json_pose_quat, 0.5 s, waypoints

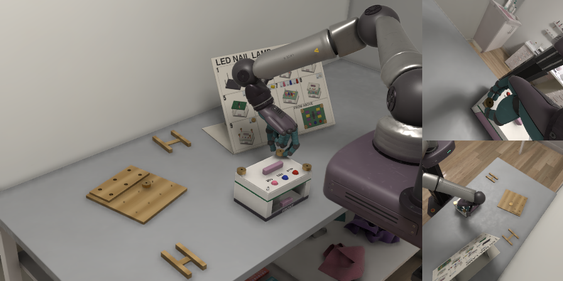R 470 -122 111, 1 0 -100, -94 -33 -1, 23, tips 15 28 124, 24 66 125, 6 66 124, -9 40 58, -21 40 52. Base. Camera -356 961 891, 62 -61 -49, -69 -73 3
{"arm": {"position": [0.470, -0.122, 0.111], "rotation": [0.006, -0.817, 0.577, -0.004], "gripper": 0.023, "thumb": [0.015, 0.028, 0.124], "index": [0.024, 0.066, 0.125], "middle": [0.006, 0.066, 0.124], "ring": [-0.009, 0.040, 0.058], "little": [-0.021, 0.040, 0.052]}, "base": [0.000, 0.000, 0.000]}

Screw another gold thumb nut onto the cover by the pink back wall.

{"arm": {"position": [0.469, -0.122, 0.112], "rotation": [-0.001, -1.000, -0.026, -0.004], "gripper": 0.026, "thumb": [0.015, 0.026, 0.124], "index": [0.024, 0.067, 0.126], "middle": [0.006, 0.067, 0.125], "ring": [-0.010, 0.039, 0.062], "little": [-0.021, 0.039, 0.058]}}
